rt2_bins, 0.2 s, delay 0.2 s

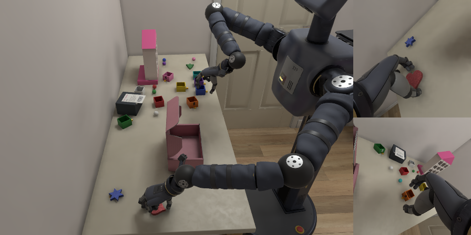R 404 -216 184, 13 -11 -99, 74 -65 17, 55, tips 15 12 124, 24 81 125, 6 82 125, -10 40 66, -21 39 60. L 698 284 18, 0 0 -100, -97 25 0, 62, tips 15 -8 125, 23 -85 125, 6 -85 125, -10 -40 66, -21 -39 60. Base. Camera 699 831 849, -11 -78 -62, -99 16 -2

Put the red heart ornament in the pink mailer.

0 128 128 128 128 128 128 108 128 128 128 128 128 128 128 128 128 128 128 128 128 128 128 128 128 128 128 128 128 104 128 126 128 128 131 128 128 131 128 128 128 128 128 128 128 128 128 128
